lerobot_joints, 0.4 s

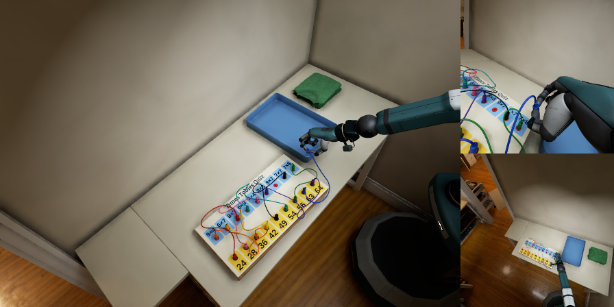R joints 11 10 115 2 27, 634 -82 186, 37 21 -91, 82 -53 21, 1, tips 17 35 106, 20 58 108, 7 45 62. Torso joints 486. Base. Camera 760 633 1098, 14 -59 -79, -99 -13 -8
{"j1.pos": 11.0, "j2.pos": 9.6, "j3.pos": 115.3, "j4.pos": 2.0, "j5.pos": 27.3, "grip.pos": 1, "thumb_x.pos": 17.4, "thumb_y.pos": 35.1, "thumb_z.pos": 106.3, "index_x.pos": 19.6, "index_y.pos": 58.1, "index_z.pos": 108.2, "middle_x.pos": 6.5, "middle_y.pos": 44.6, "middle_z.pos": 62.5, "t1.pos": 485.8, "forward.pos": 0.0, "left.pos": 0.0, "turn_left.pos": 0.0}

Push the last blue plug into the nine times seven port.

{"j1.pos": 5.5, "j2.pos": 18.8, "j3.pos": 103.2, "j4.pos": 5.5, "j5.pos": 48.1, "grip.pos": 0, "thumb_x.pos": 20.1, "thumb_y.pos": 52.9, "thumb_z.pos": 95.1, "index_x.pos": 21.3, "index_y.pos": 42.3, "index_z.pos": 98.5, "middle_x.pos": 6.6, "middle_y.pos": 44.7, "middle_z.pos": 62.5, "t1.pos": 485.7, "forward.pos": -0.1, "left.pos": 0.0, "turn_left.pos": 0.0}
